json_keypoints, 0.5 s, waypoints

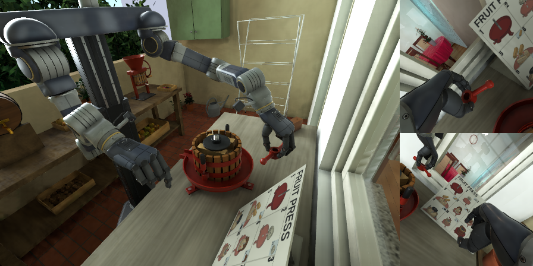R 527 -175 222, 38 3 -92, 88 30 37, 24, tips 15 19 124, 15 74 125, 6 43 74, -10 40 66, -22 39 60. L 676 172 174, 1 1 -100, -100 7 -1, 26, tips 15 -25 124, 24 -66 125, 7 -67 126, -10 -43 56, -22 -42 51. Base. Camera 841 -332 563, -60 60 -53, 74 66 -8
{"right": {"points": [480.8, -178.2, 333.2, 507.2, -181.7, 214.1, 546.1, -168.3, 230.6], "thumb": [15.4, 19.5, 124.4], "index": [15.3, 74.1, 125.4], "middle": [6.2, 43.5, 74.4], "ring": [-9.7, 40.3, 66.4], "little": [-21.5, 39.4, 59.7]}, "left": {"points": [675.0, 171.6, 293.6, 652.8, 173.8, 173.4, 698.6, 170.6, 173.7], "thumb": [14.7, -25.4, 124.1], "index": [24.1, -65.8, 124.9], "middle": [6.6, -66.9, 125.7], "ring": [-10.4, -43.2, 55.7], "little": [-22.0, -42.0, 51.0]}, "base": [0.0, 0.0, 0.000]}

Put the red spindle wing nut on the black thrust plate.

{"right": {"points": [480.4, -178.3, 333.3, 506.8, -181.9, 214.2, 545.8, -168.4, 230.7], "thumb": [15.6, 18.9, 124.4], "index": [15.3, 74.4, 125.4], "middle": [6.2, 44.3, 74.0], "ring": [-9.7, 40.4, 66.7], "little": [-21.4, 39.5, 59.7]}, "left": {"points": [603.4, 144.0, 377.9, 586.8, 146.4, 258.0, 617.8, 142.3, 257.7], "thumb": [16.3, -48.0, 117.0], "index": [22.6, -56.2, 122.0], "middle": [6.0, -53.7, 120.5], "ring": [-10.7, -43.5, 55.5], "little": [-21.6, -42.1, 51.2]}}
